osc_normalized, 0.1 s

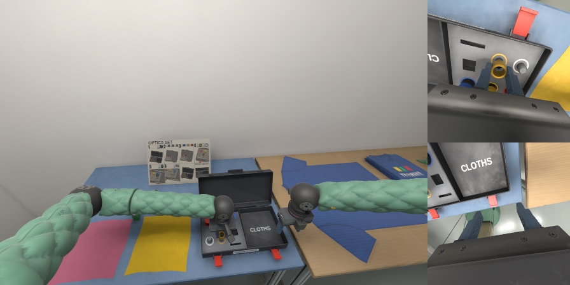R 503 -296 182, 0 0 -100, 13 -99 0, 70. L 529 -27 74, 0 0 -100, -13 99 0, 29. Base. Camera 152 -2 836, 83 2 -55, 2 -100 0

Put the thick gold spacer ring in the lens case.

[0.000, 0.000, 0.000, 0.000, 0.000, 0.000, -0.28, -0.002, 0.000, -0.021, 0.000, 0.000, 0.000, 0.66, 0.000, 0.000, 0.000]
